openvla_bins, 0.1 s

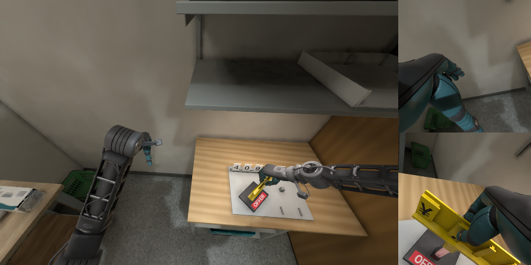R 316 241 647, -4 70 71, -73 -51 46, 5, tips 14 34 125, 19 55 126, 3 54 126, -12 52 121. L -213 83 570, 0 69 72, 28 69 -67, 96, tips 15 12 123, 21 -106 124, 4 -106 125, -13 -107 122. Base. Camera 859, 0 -69 -72

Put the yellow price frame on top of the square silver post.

128 129 130 128 129 129 0 128 124 130 128 130 129 128 129 128 127 129 128 128 128 128 128 128 128 255 128 128 128 128 128 128 128 128 128 128 128 128 128 128 128
